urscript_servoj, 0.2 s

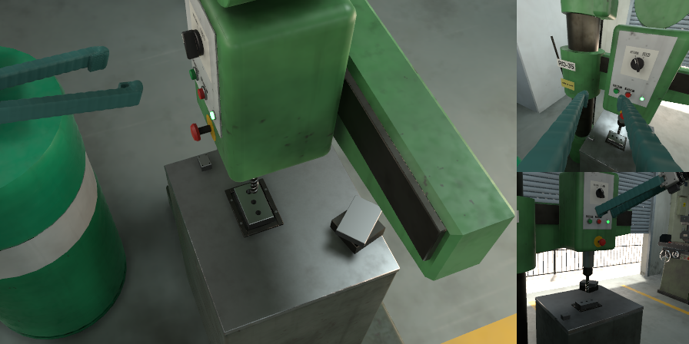R joints -36 -5 82 -58 71 65, 782 126 558, 82 -39 -42, -42 -91 0, 91. Torso joints 190. Camera 157 -444 1450, 50 21 -84, 41 -91 1
servoj([-0.6356, -0.0811, 1.4262, -1.0059, 1.2379, 1.1337])
rq_move(133)
set_torso([0.190])

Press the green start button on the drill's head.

halt
